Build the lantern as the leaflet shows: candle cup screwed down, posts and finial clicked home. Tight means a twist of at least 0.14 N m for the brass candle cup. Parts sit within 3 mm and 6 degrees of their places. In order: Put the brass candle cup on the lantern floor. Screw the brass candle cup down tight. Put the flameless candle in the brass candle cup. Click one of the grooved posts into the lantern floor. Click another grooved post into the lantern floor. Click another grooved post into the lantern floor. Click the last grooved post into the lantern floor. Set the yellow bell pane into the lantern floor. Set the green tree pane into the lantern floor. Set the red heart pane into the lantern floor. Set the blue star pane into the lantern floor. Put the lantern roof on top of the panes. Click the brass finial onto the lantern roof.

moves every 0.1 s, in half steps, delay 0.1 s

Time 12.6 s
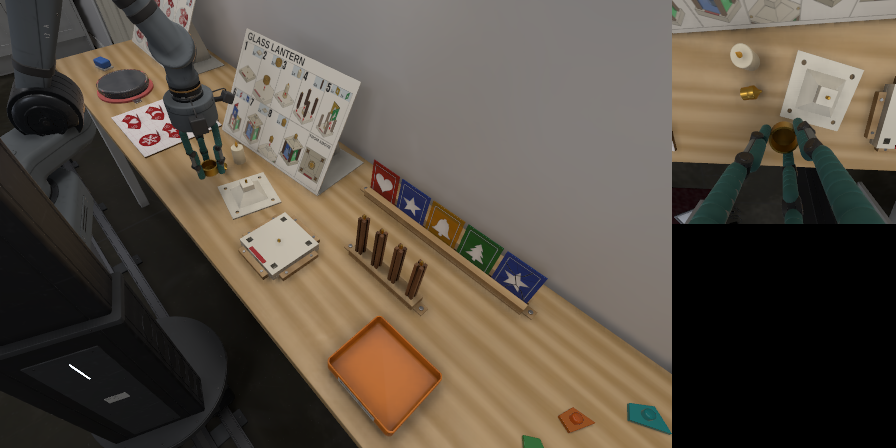C549 R428652427500600501600501494041e397529415

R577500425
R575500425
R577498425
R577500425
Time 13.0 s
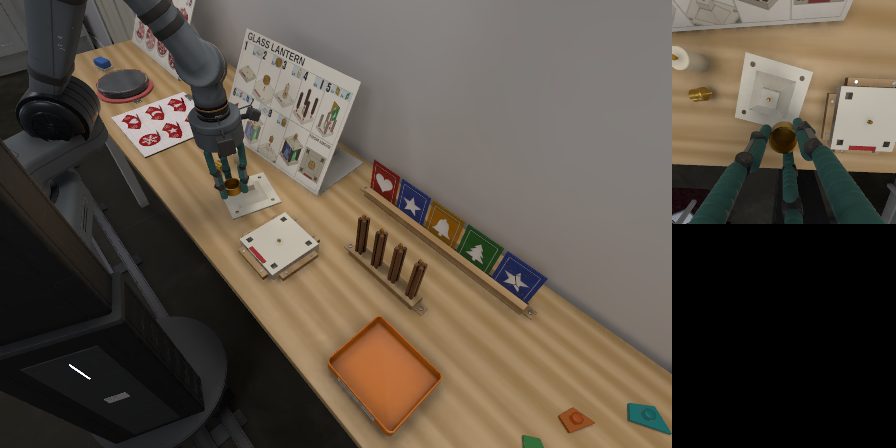C549 R445652411499600500600501494041e409531406

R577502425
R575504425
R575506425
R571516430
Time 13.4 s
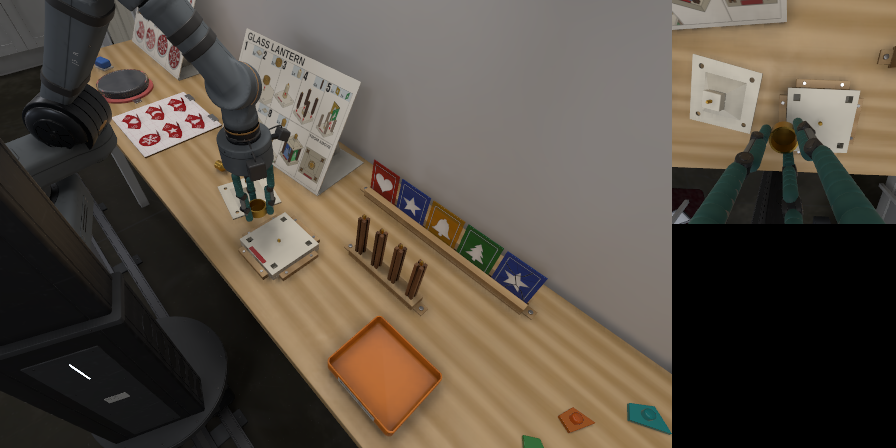C549 R462653394499600500600501494041e422534396

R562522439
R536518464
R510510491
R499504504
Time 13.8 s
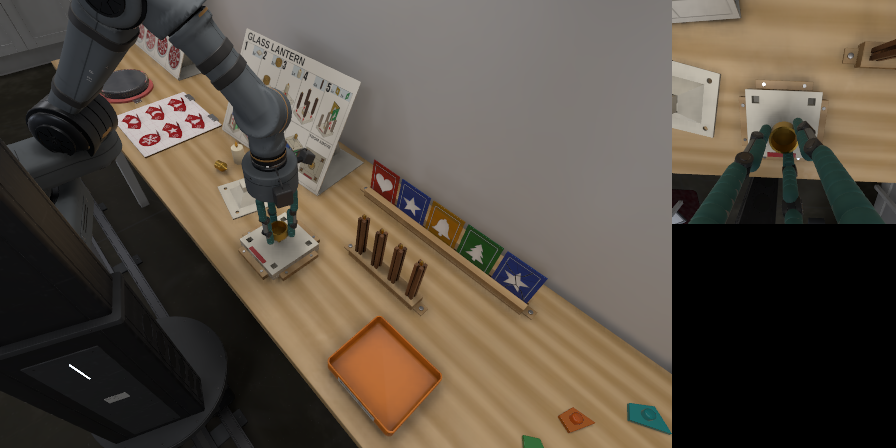C549 R473657383499600500600501494041e434540387

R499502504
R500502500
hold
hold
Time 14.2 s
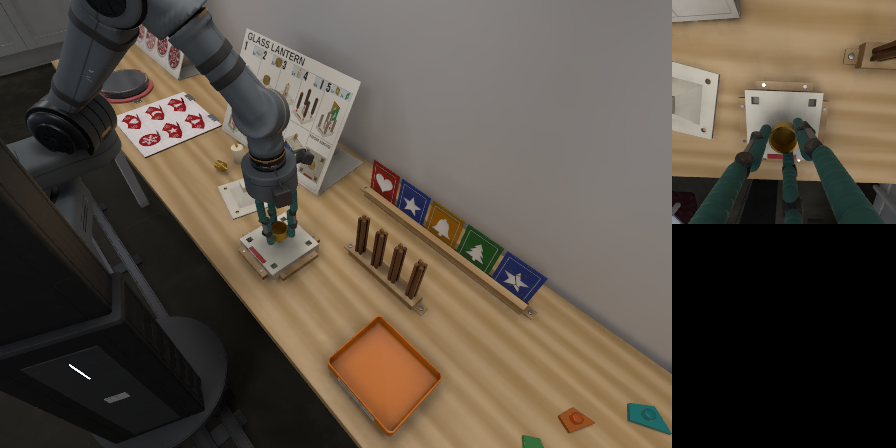C549 R473657383500600500600500494041e434540387

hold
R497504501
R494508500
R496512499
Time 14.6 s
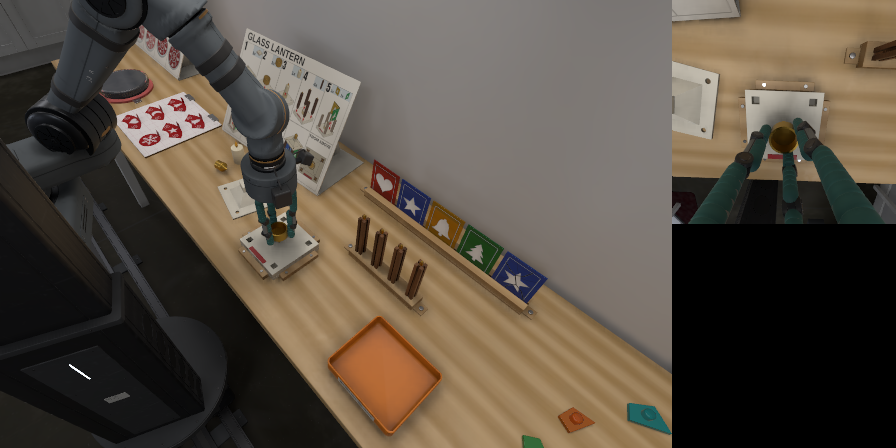C549 R473658384500600500600500494041e434540387

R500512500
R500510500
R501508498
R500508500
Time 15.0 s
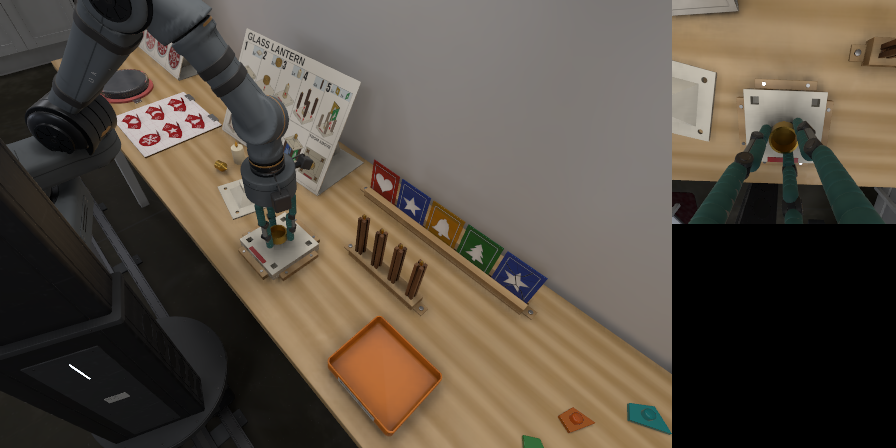C549 R472660383500600500600500494041e435541387

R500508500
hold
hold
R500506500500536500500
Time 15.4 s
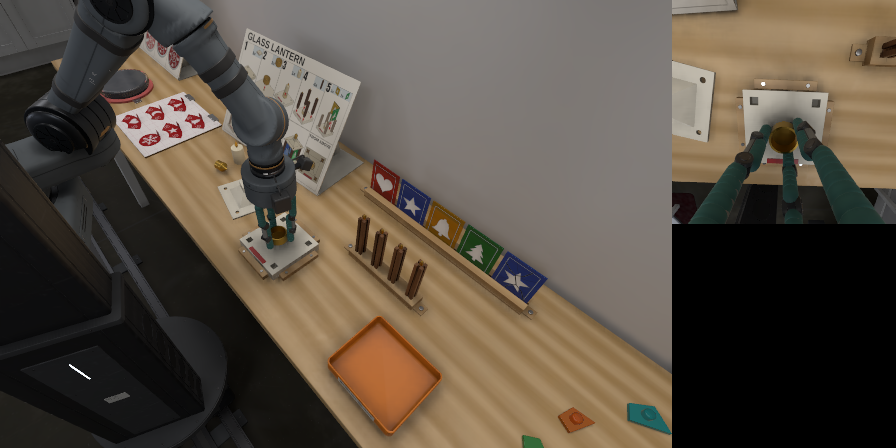C549 R472661383500600500600500494041e435542387

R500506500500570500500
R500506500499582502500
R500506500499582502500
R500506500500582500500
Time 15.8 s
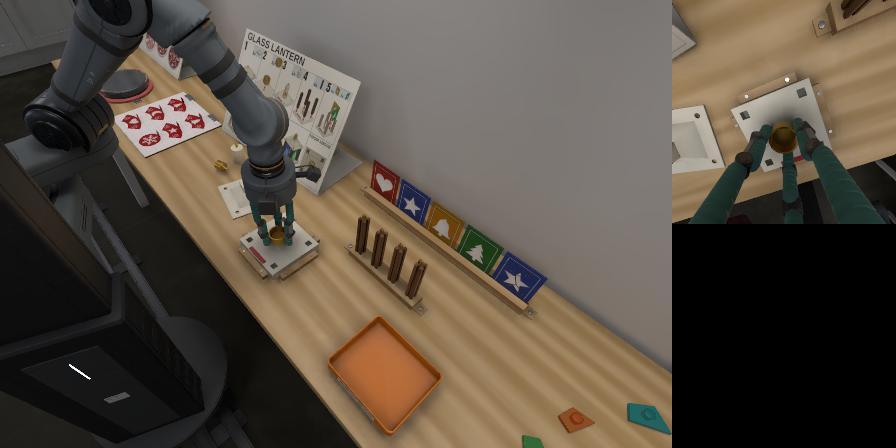C549 R472661383500600500585500447041e435543388

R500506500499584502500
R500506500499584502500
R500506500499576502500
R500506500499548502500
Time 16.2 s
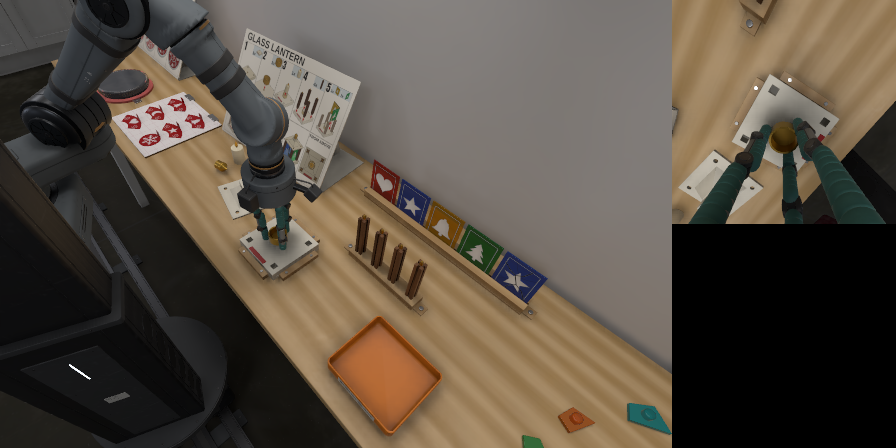C549 R472661383500600500538500407041e434544389

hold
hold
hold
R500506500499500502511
